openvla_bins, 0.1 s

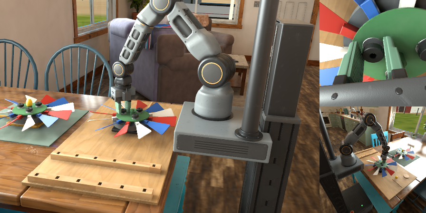R -164 13 1373, -5 94 35, 87 -14 48, 32. Base. Camera 1353, 4 -94 -35

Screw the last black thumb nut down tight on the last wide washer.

128 128 128 128 127 128 0 128 128 128
